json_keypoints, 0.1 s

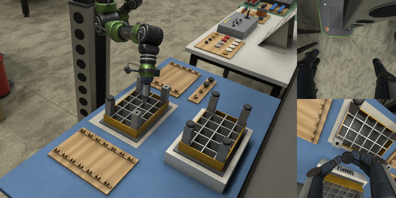R 426 -489 188, -1 5 -100, -39 92 4, 21, tips 0 -19 144, 12 20 146, -12 20 147. L -49 223 78, -10 0 -99, -99 5 10, 126, tips 0 75 145, 12 -74 147, -12 -74 147. Base. Camera 719 -1307 822, -26 76 -60, 92 39 9
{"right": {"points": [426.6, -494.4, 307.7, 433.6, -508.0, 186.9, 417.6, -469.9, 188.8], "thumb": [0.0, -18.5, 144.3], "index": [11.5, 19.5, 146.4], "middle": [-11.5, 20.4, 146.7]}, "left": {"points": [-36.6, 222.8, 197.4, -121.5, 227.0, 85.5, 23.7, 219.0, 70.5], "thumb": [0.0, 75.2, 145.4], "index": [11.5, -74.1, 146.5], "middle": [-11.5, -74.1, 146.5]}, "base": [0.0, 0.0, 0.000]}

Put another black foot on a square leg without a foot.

{"right": {"points": [413.4, -526.8, 294.4, 416.8, -534.7, 174.0, 407.5, -509.9, 175.0], "thumb": [0.0, 7.5, 132.3], "index": [11.5, -2.6, 137.4], "middle": [-11.5, -3.2, 136.7]}, "left": {"points": [-36.5, 222.8, 197.4, -121.4, 226.8, 85.5, 23.7, 218.8, 70.6]}, "base": [0.1, -0.1, 0.000]}
